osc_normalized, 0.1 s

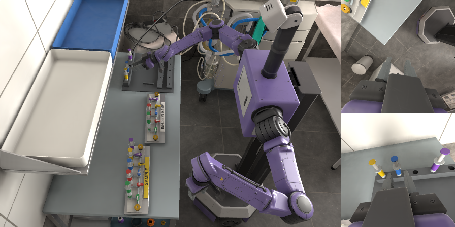R 667 -349 86, 87 2 -50, 3 -100 0, 32. L 357 441 162, 0 0 -100, -86 -52 0, 38. Camera 496 864 1159, -3 -63 -78, -100 0 4

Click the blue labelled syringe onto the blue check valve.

[0.000, 0.000, 0.000, 0.000, 0.000, 0.000, 0.33, 0.000, 0.000, 0.000, 0.000, 0.000, 0.000, 0.19]
